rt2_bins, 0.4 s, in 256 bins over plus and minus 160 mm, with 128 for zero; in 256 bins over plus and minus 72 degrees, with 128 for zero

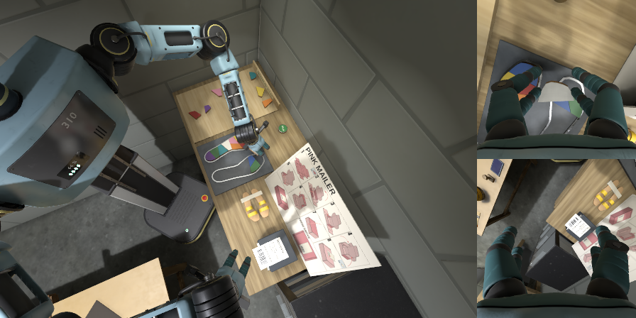R 552 -113 358, 0 0 -100, 0 100 0, 112, tips 19 -66 131, 19 66 131, -19 66 131, -19 -66 131. L 411 376 77, 10 29 -95, 95 -32 1, 44, tips 19 30 131, 19 -30 131, -19 -33 131, -19 32 132. Base. Camera 561 -11 975, -20 30 -93, 89 45 -5

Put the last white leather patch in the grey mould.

0 128 128 128 128 128 128 0 128 128 128 128 128 128 128 128 128 128 128 128 141 120 113 130 128 119 155 128 128 128 128 128 128 128 130 128 128 126 127 128 128 128
